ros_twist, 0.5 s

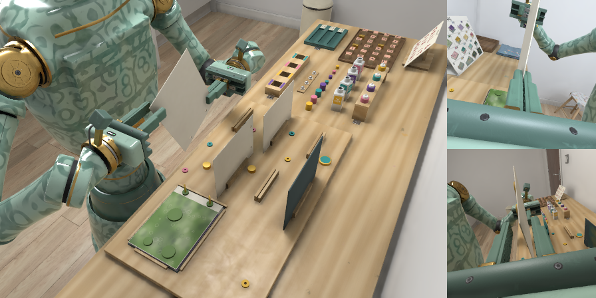R 395 -165 376, 0 100 -1, 100 0 -1, 28. L 395 26 290, 0 -100 0, -100 0 2, 1. Base. Camera 820 -576 813, -39 61 -69, 86 52 -3

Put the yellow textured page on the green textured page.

right_twist: {linear: {x: 0.000, y: 0.007, z: 0.000}, angular: {x: 0.00, y: 0.00, z: 0.01}}
right_gripper: {position: 0.000}
left_twist: {linear: {x: 0.000, y: 0.000, z: 0.000}, angular: {x: 0.00, y: -0.01, z: 0.00}}
left_gripper: {position: 0.040}
cmd_vel: {linear: {x: 0.000, y: 0.000}, angular: {z: 0.000}}
